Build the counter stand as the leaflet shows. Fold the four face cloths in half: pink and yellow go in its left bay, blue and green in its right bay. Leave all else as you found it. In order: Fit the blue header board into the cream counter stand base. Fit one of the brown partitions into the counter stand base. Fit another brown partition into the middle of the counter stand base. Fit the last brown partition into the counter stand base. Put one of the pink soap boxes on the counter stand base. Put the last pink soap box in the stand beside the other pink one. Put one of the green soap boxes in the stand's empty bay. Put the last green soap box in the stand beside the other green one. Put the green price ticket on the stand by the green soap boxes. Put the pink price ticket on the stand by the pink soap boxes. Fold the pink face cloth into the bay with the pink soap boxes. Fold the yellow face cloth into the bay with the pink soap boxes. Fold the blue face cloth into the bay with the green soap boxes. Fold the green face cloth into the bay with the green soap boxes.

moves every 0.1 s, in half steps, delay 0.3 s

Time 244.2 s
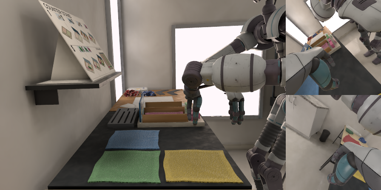C511 R605577505501600499493499400051t521523653i530594655m506594655e595534645 L558576510499600501493501400050t521478653i530406655m506407655e652513436

hold
R500500500
hold
B501501500
B503505500
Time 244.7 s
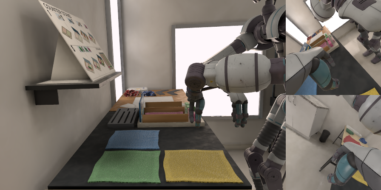C511 R606578504500600499493499400051t521523653i530594655m506594655e595535644 L559577507500600501493501400050t521478653i530406655m506407655e653511435

B506511500
B509517500
B513522500
B516527500
B518531499
B520534499
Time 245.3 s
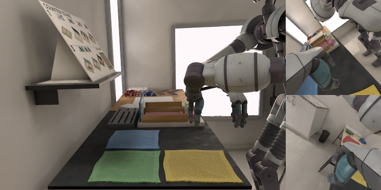C511 R604578499500600498493498400051t521523653i530594655m506594655e592535638 L556577503500600501493501400050t521478653i530406655m506407655e649511430

B522536500
B523538500
B523539500
L500502500 B523539499
B522538500
